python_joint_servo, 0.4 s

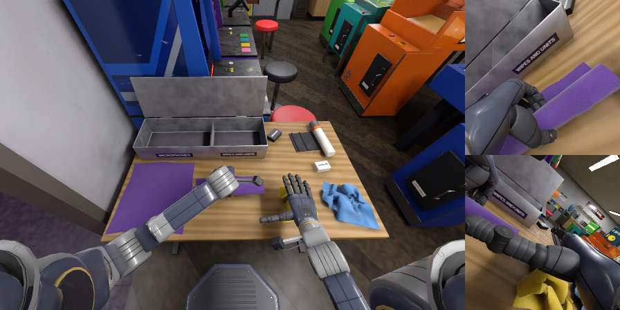R joints -17 -43 7 125 -18 -23 26, 354 -195 55, 41 1 -91, 91 1 41, 96, tips 123 7 36, 26 141 100, 4 150 106, -18 145 97, -39 123 85. L joints 20 25 -72 98 -3 -86 54, 439 13 30, -7 0 -100, -100 -1 7, 42, tips 16 -12 125, 21 -69 126, 4 -69 125, -13 -67 122, -28 -64 109. Torso joints 605. Base. Head 0 52. Camera 107 0 659, 61 0 -79, 0 -100 0
right.servo_j([-0.291, -0.745, 0.127, 2.174, -0.309, -0.397, 0.456])
right.gripper.move(0.096)
right.move_thumb(0.123, 0.007, 0.036)
right.move_index(0.026, 0.141, 0.100)
right.move_middle(0.004, 0.150, 0.106)
right.move_ring(-0.018, 0.145, 0.097)
right.move_little(-0.039, 0.123, 0.085)
left.servo_j([0.351, 0.436, -1.251, 1.707, -0.052, -1.496, 0.951])
left.gripper.move(0.042)
left.move_thumb(0.016, -0.012, 0.125)
left.move_index(0.021, -0.069, 0.126)
left.move_middle(0.004, -0.069, 0.125)
left.move_ring(-0.013, -0.067, 0.122)
left.move_little(-0.028, -0.064, 0.109)
torso.move(0.605)
base.move(0.000, 0.000, 0.000)
head.move(0.001, 0.908)

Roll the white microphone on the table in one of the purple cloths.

right.move_thumb(0.123, 0.008, 0.035)
right.move_index(0.025, 0.141, 0.100)
left.servo_j([0.311, 0.443, -1.203, 1.724, 0.054, -1.607, 0.936])
left.gripper.move(0.028)
left.move_thumb(0.016, -0.035, 0.122)
left.move_index(0.021, -0.057, 0.123)
left.move_middle(0.004, -0.064, 0.124)
left.move_ring(-0.013, -0.064, 0.121)
